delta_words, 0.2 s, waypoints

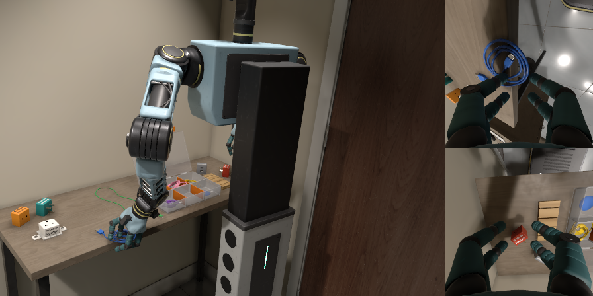R 119 568 1601, 0 100 0, -74 0 -67, 40, tips 19 -28 131, 19 28 131, -19 28 131, -19 -28 131. L -270 695 1037, -50 86 11, 63 44 -63, 32, tips 19 24 131, 19 -24 131, -19 -24 131, -19 24 131. Base. Camera 1465, 3 33 95, 100 -8 0

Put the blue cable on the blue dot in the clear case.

R right 0 open 1t500500500i500500500m500500500r500500500 L right 4 down 7 near 1 tipaway 12 tipleft 11 close 1i500500500m500500500r500500500 B500500500
